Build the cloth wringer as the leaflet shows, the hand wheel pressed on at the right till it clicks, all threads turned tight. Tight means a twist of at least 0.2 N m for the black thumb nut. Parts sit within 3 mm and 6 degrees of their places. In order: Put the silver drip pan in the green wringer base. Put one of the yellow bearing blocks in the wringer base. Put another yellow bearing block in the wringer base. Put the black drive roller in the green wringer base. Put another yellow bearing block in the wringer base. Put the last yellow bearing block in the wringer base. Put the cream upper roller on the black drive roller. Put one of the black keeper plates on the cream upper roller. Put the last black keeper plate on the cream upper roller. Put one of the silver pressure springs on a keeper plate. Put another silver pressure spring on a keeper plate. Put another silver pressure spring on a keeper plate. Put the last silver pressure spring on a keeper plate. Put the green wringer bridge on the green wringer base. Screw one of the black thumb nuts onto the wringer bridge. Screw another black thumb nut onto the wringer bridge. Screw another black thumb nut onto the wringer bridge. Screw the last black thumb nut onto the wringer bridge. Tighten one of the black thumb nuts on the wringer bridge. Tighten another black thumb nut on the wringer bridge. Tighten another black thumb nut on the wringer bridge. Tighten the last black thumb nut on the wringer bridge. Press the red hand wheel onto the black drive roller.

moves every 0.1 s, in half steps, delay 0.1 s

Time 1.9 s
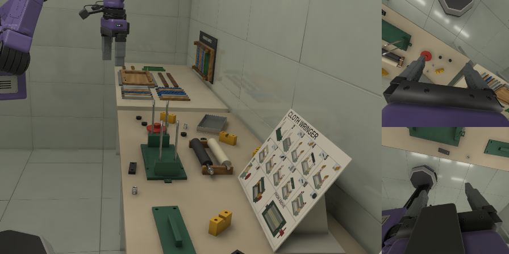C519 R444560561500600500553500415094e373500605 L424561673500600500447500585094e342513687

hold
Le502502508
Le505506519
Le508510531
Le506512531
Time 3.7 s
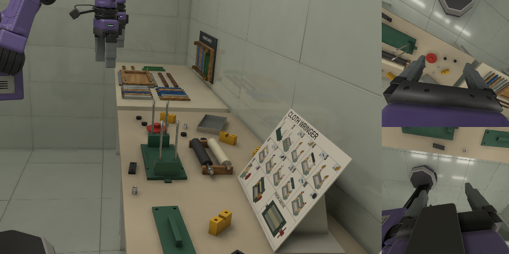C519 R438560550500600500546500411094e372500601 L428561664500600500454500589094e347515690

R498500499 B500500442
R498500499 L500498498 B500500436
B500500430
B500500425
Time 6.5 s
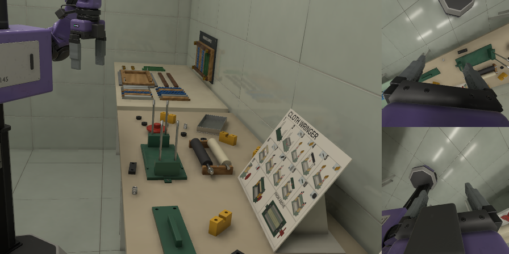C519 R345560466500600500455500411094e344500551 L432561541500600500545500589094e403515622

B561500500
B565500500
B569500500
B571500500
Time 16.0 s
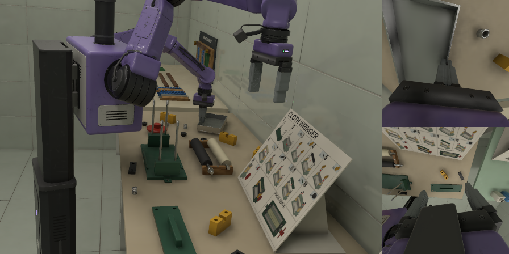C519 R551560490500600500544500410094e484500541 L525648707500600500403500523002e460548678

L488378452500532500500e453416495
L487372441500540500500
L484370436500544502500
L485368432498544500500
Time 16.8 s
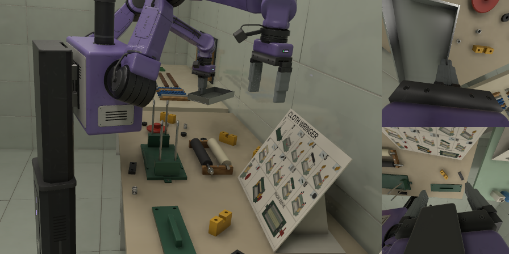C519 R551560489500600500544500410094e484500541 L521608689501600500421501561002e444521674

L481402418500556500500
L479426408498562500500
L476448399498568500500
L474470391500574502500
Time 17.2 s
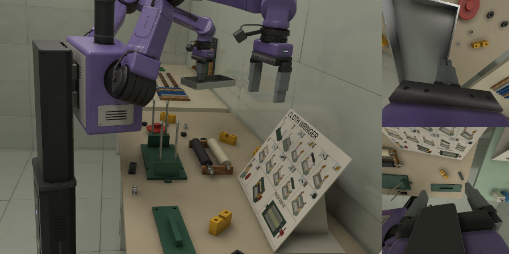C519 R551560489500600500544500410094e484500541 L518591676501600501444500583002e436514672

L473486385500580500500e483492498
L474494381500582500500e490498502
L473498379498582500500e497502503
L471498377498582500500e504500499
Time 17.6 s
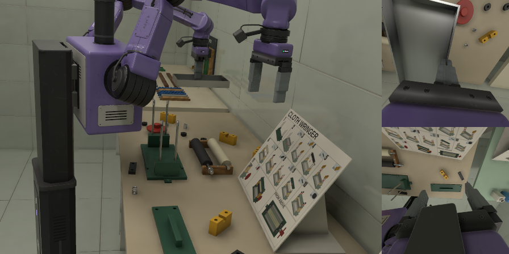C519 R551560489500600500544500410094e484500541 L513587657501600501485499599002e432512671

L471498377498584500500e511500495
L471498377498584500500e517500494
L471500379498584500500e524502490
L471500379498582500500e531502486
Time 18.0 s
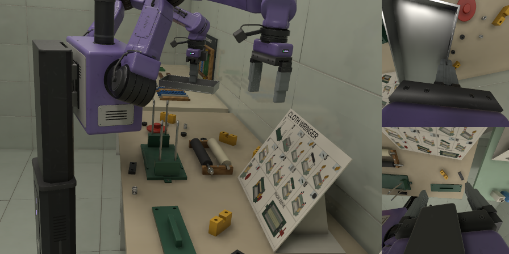C519 R551560489500600500544500410094e484500541 L509587637501600501532499595002e434512670

L471500379498582500500e537502482
L471498377498582500500e542504477
L471500379498582500500e547506474
L472506383498580500500e552508470
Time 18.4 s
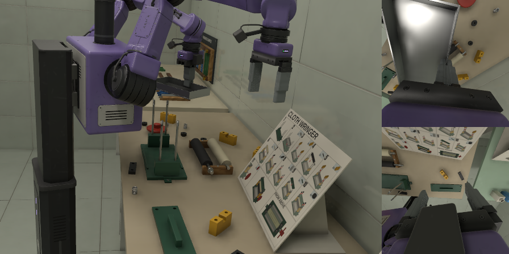C519 R551560489500600500544500410094e484500541 L504587617501600501572499569002e439512667

L475518393498574500500e556512469
L479538410498562500500e557518471
L484562430498548500500e558524475
L488592454498530500500e560534483
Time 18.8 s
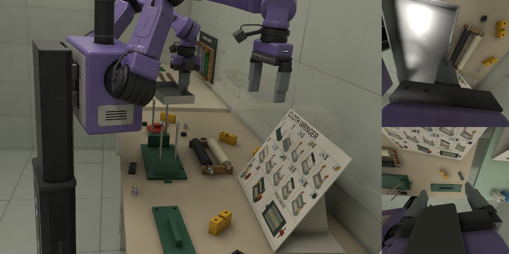C519 R551560489500600500544500410094e484500541 L500589601501600501593499537002e448513662

L493616473498518500500e561540487
L497632488e561548487
L497638495e560552485
L498632499e556552484
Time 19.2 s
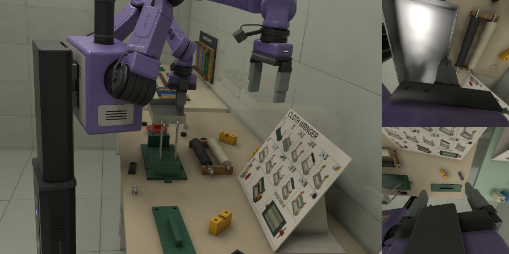C519 R551560489500600500544500410094e484500541 L499607593501600500598499519002e458519659

L498618499e551550483
L498590499
L498560499
L498532500
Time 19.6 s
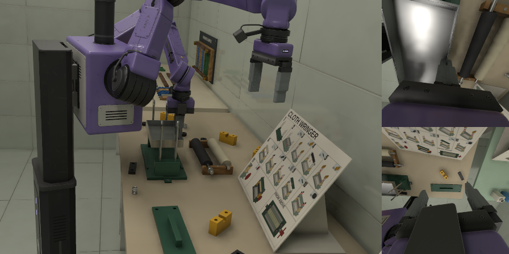C519 R551560489500600500544500410094e484500541 L498628593501600500598499519002e466527656

L498516500
hold
hold
L500498500500500502500
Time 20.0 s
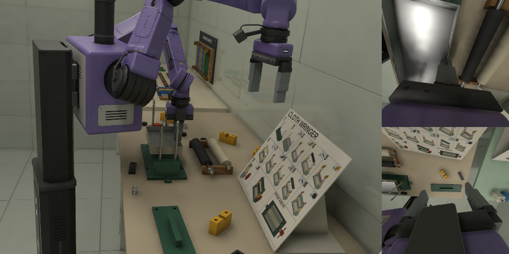C519 R551560489500600500544500410094e484500541 L498632593501600500598499519002e468529655

L500498500
hold
hold
L500504500
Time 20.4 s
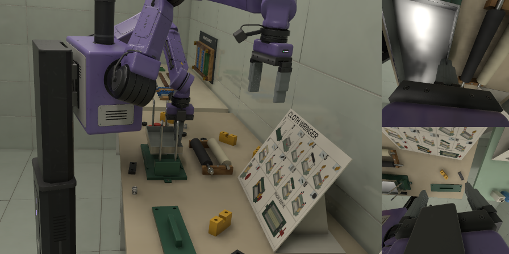C519 R551560489500600500544500410094e484500541 L498632593500600500598500519002e468529655

L500512500
L500524500
L500536500
L500546500
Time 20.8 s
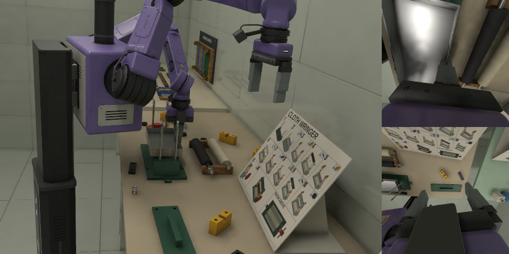C519 R551560489500600500544500410094e484500541 L498635593500600500598500519002e469530655

L500554500e523534492
L500556498
L498554500
L500540500
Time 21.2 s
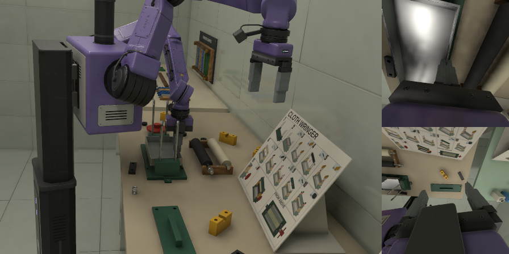C519 R551560489500600500544500410094e484500541 L499644593500600500598500519002e473535653

L500526500
hold
L498504500
hold
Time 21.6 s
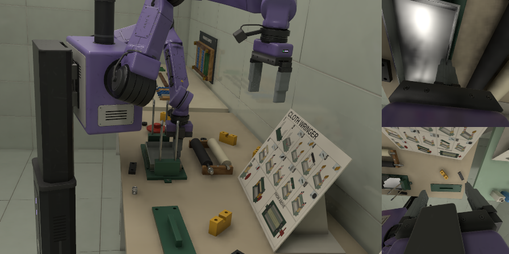C519 R551560489500600500544500410094e484500541 L499648593500600500598500519002e475538651

hold
L498504500500500500514
hold
hold
hold
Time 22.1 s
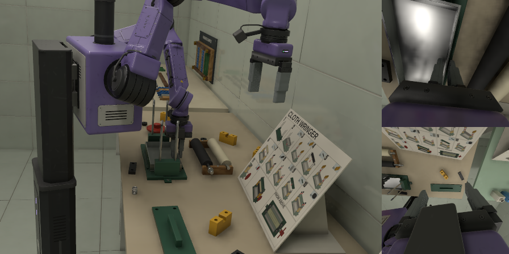C519 R551560489500600500544500410094e484500541 L498649593500600500598500519016e475538651

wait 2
L500478502
L506456507502502500500
L521440526506510499500
L539436546512520497500e473474530
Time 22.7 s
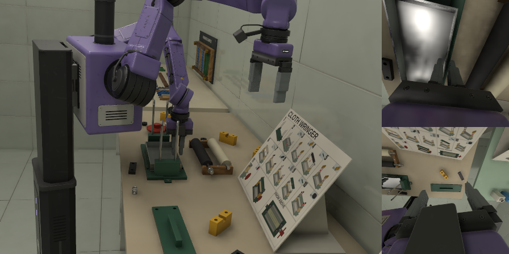C519 R551560489500600500544500410094e484500541 L499645594500600501598500518016e474536652

L563446575517530496500e475486533
L580458595523538494503e481496532
L592468609527542493500e486502526
L595474612527544493514e490508525
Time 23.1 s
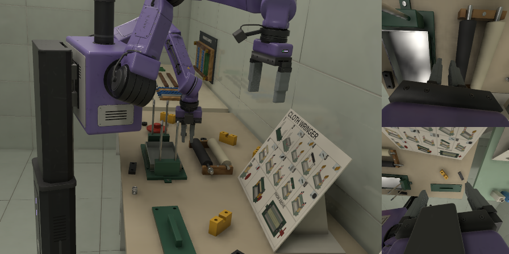C519 R550560489500600500544500410094e484500541 L510636606504599510600496500019e470533657

L597480613529544493500e493514522
L598488615529544493529e497520521
L598498615529544493500e501526520
L600506615529544493532e505532519
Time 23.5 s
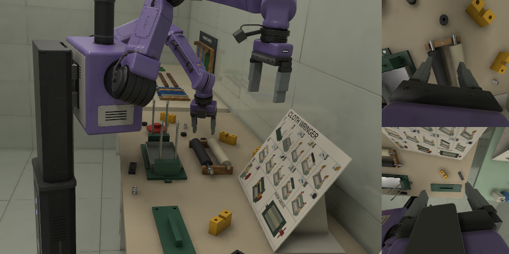C519 R550560489500600500544500410094e484500541 L526633625512596524596494474063e468535661

L599512613529546493500e507538519
L599518611529546493500e509546518
L590518603527542491500
L581516591523536492500
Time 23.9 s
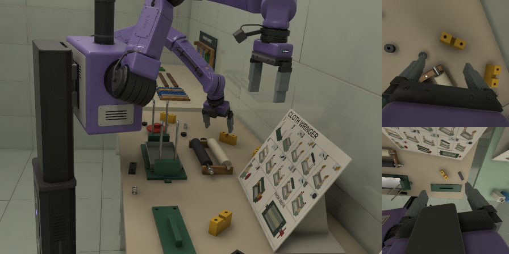C519 R551560489500600500544500410094e484500541 L542634643523591534586497449094e469541665

L561510569517528494500
L543506547513520495500
L523504525
L511504510
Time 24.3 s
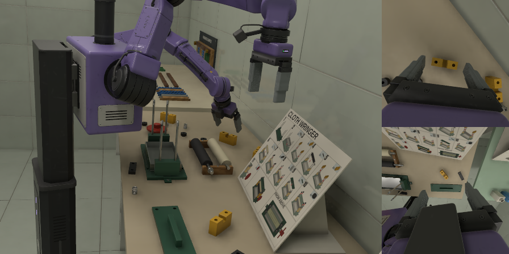C519 R551560490500600500544500410094e484500541 L552636655531587538577500437094e470546666

hold
hold
hold
L500508500
L500516500
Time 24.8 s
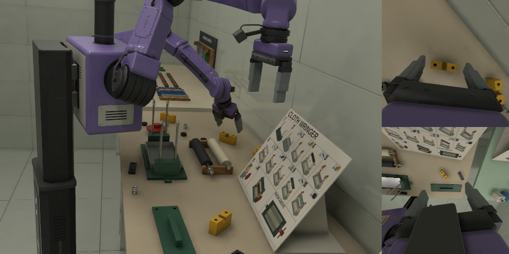C519 R551560489500600500544500410094e484500541 L553637655533586539577500436094e470547666

L500532500e506522500
L500544500e508530500
L500554500
L500552500
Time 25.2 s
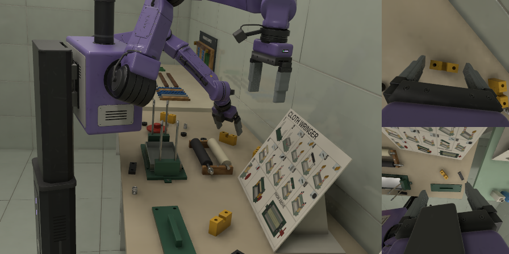C519 R550560489500600500544500410094e484500541 L553641655532586539577500436094e471550666

L500542498
L500528498
L500514500
hold
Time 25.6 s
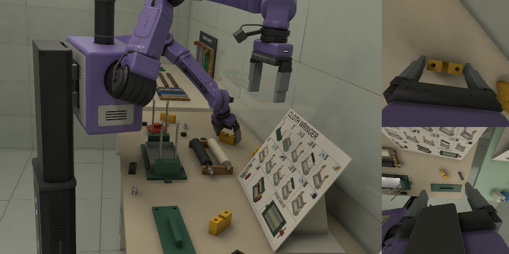C519 R551560489500600500544500410094e484500541 L553649655532586539577500436094e473554665

hold
L500502500500500500460
L500500500500500500460
L500500500500500500460
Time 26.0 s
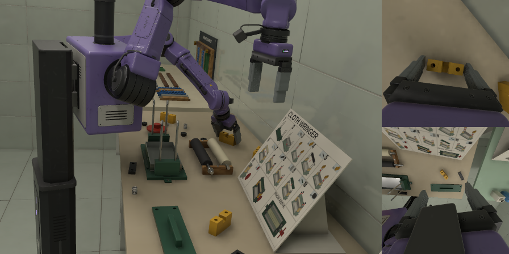C519 R551560489500600500544500410094e484500541 L553649655533586539577500436092e473555665

L500500500500500500490
L498498500500500500490
L498488500500500500490
L498472499
L490448494500496500500
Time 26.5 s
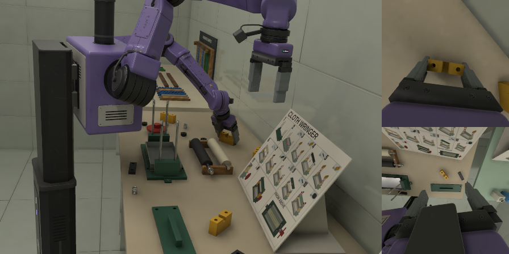C519 R551560489500600500544500410094e484500541 L553649655533586539577500436076e473554665

L476428488500492500500e482452509
L452414475500484500500e475434506
L431408464498476500500e469422502
L414404456500468502500e468412490
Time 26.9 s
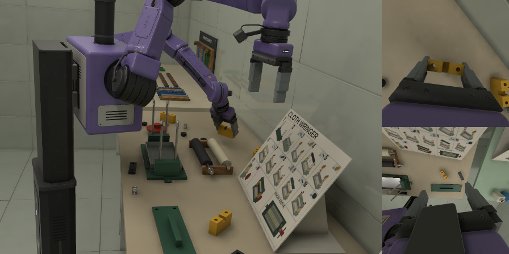C519 R551560489500600500544500410094e484500541 L550639654531586540579500439076e470547666

L405404450500466502500e464410482
L400404449500464502500e462410475
L398404448500464502500e457410470
L398404448500464502500e454412464
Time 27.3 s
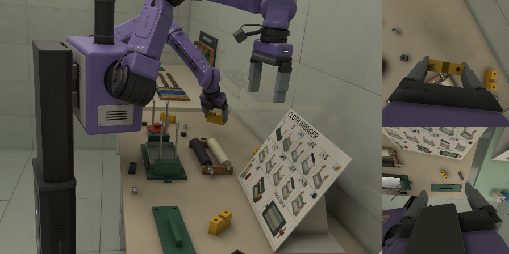C519 R551560489500600500544500410094e484500541 L535623646524586545589499454076e464532664

L398404448501464504500e451414461
L398404448501464504500e445418456
L398404448501462504500e441422453
L397412446500462502500e436428450
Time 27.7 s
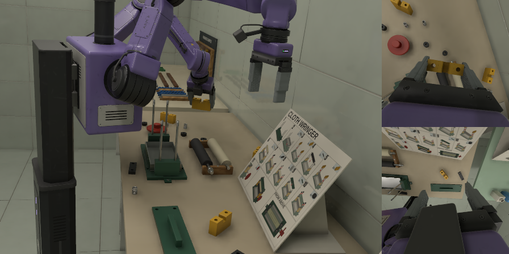C519 R551560489500600500544500410094e484500541 L518607637514586548596499473076e456517658

L395424444500462502500e435434448
L390446441500462502500e441442447
L387468438500460502500e449452445
L390492441500460502500e465466453
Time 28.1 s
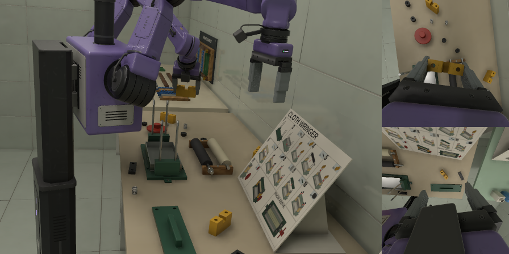C519 R551560489500600500544500410094e484500541 L501594628504586550600499494076e445506650

L400508447500464502500e485484473
L424514460499472502500e499496490
L447512472499480502500e506504500
L471508485e510508508
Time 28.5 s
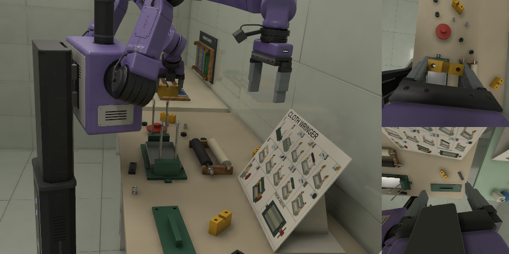C519 R550560489500600500544500410094e484500541 L484593619493586550599499514076e441501645

Le512510514
L495502497
hold
hold
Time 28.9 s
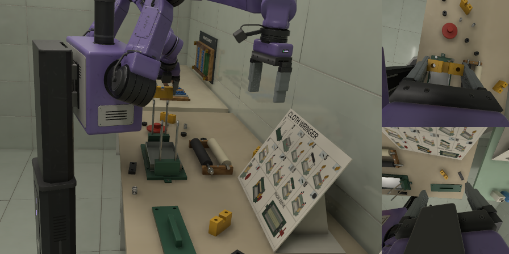C519 R551560489500600500544500410094e484500541 L481594617490586549598500519076e442503646

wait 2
L499500504
L496502509
L495504520
L493508529
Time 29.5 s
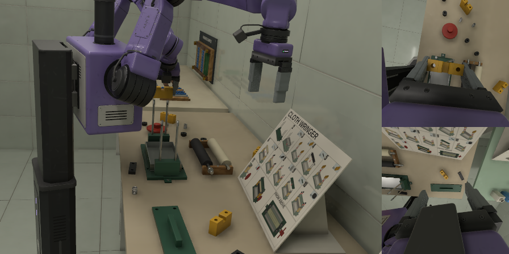C519 R551560489500600500544500410094e484500541 L480595618490586549598500519076e442503647

L493512529
L494516524
L497518513
L500520506
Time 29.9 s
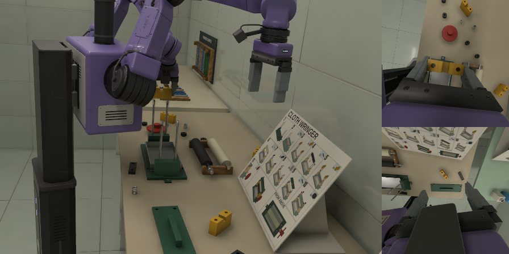C519 R550560490500600500544500410094e484500541 L479597622490586549598500519076e441503650

L500518500
L500514500
hold
hold
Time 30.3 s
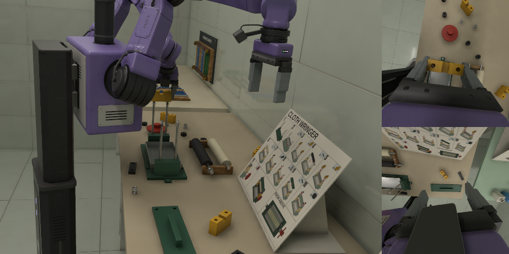C519 R551560489500600500544500410094e484500541 L479600623490586550598500519076e442504650

hold
hold
L500506500
L500512500
L498518500
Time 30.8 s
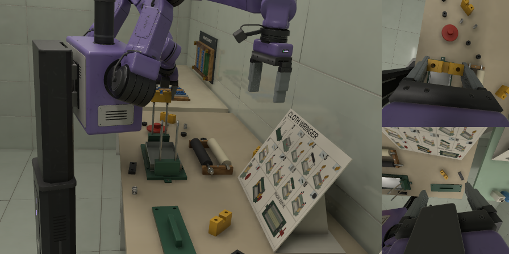C519 R551560489500600500544500410094e484500541 L479600623490586549598500519076e443504650

L500520500e517510502
L500518500
L500514500
L500510500
